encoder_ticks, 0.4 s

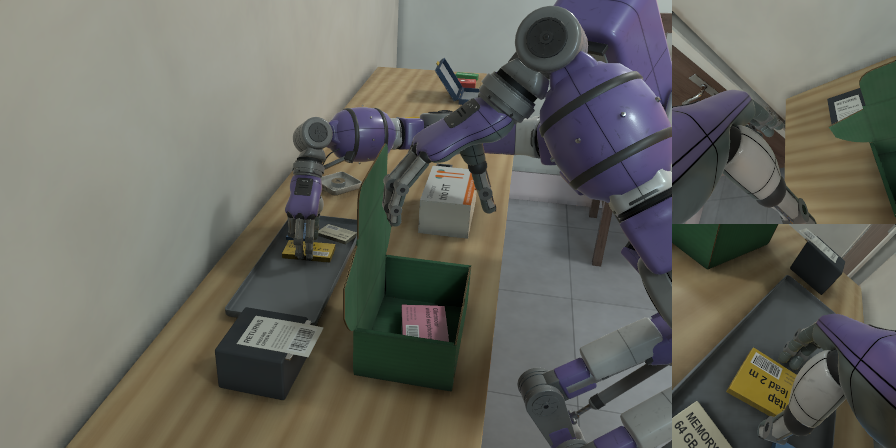R joints 114 44 -67 64 106 -76 -59, 641 -229 26, 0 0 -100, 28 96 1, 69, tips 15 5 124, 24 89 125, 6 89 125, -10 40 66. L joints 153 58 -62 100 86 -109 39, 502 279 352, 0 0 -100, -100 0 0, 96, tips 15 12 123, 21 -106 124, 4 -106 125, -13 -107 122. Torso joints 219. Base. Camera 689 1015 720, -7 -88 -46, -100 9 -1
3343,2547,1289,2771,3256,1180,1373,69,15,5,124,24,89,125,6,89,125,-10,40,66,3791,2711,1348,3182,3031,812,2494,96,15,12,123,21,-106,124,4,-106,125,-13,-107,122,219,0,0,2048

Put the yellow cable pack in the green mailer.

3334,2546,1291,2770,3254,1186,1367,59,15,12,125,24,84,125,6,85,125,-10,40,66,3792,2711,1348,3182,3031,812,2495,96,15,12,123,21,-106,124,4,-106,125,-13,-107,122,219,0,0,2048
